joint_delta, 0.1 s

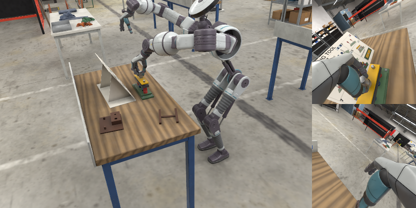R joints 170 75 -114 115 -107 116 -81, 592 -517 334, 1 1 -100, 31 -95 -1, 119, tips 21 -14 152, 30 130 154, 6 130 155. L joints 148 41 -115 119 85 -42 35, 659 5 152, -1 -1 -100, -68 73 0, 15, tips 21 -39 153, 34 -76 154, 9 -73 154. Torso joints 393. Base. Camera 1108 1621 894, -27 -81 -52, -93 36 -8

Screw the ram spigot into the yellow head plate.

R500501500501500500500500t500500500i500500500m500500500 L472509520463652521235485t502487496i498510497m500503499 B500500500
